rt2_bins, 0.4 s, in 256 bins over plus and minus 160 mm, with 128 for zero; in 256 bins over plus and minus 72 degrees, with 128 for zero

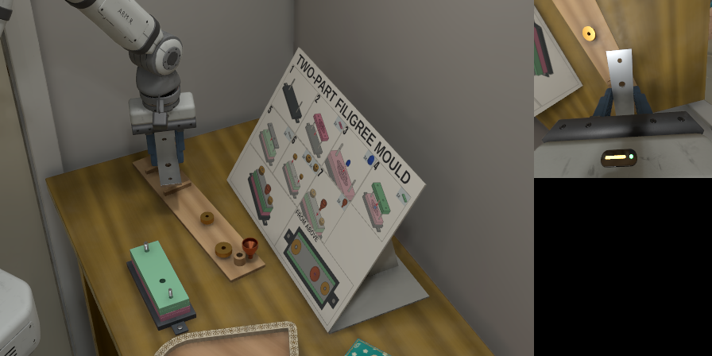R 538 -75 86, 1 0 -100, -66 75 -1, 36. Base. Camera -438 -882 1093, 65 40 -65, 52 -86 0

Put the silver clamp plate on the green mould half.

0 64 88 132 127 128 139 253 128 128 128
